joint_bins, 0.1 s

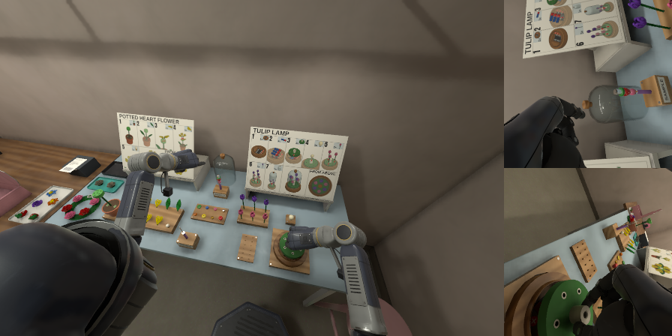R joints 24 9 -35 90 46 -86 -110, 411 -44 894, 36 16 -92, -41 91 0, 9, tips 16 30 124, 17 62 125, 6 45 62, -10 43 56, -22 42 51. L joints 78 37 -52 95 51 -67 -77, 522 449 1055, 46 44 -77, -69 72 0, 72, tips 15 12 123, 16 -105 124, 6 -44 75, -10 -40 66, -22 -39 60. Torso joints 708. Base. Camera 111 27 1572, 67 22 -71, 32 -95 0

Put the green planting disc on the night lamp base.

128 127 128 127 128 130 128 0 128 128 128 128 128 128 128 128 128 128 128 128 128 128 128 128 128 128 128 128 128 128 191 128 128 128 128 128 128 128 128 128 128 128 128 128 128 128 128 128 128 128
